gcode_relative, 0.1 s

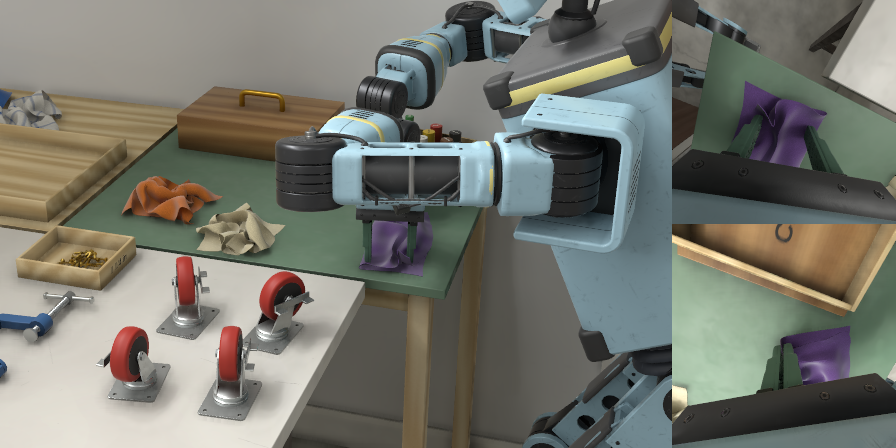R 436 -102 880, 0 0 -100, -90 -43 0, 2. L 363 54 874, 0 -1 -100, 96 29 0, 59. Base. Camera -161 1634 1748, 33 -84 -44, -93 -37 1

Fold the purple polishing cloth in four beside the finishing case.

T1 G91 G1 X1.3 Y-3.0 Z0.5 A0.0 B0.0 C-0.9 S3.4
T2 G91 G1 X0.0 Y0.0 Z0.0 A0.2 B0.1 C0.0 S58.6
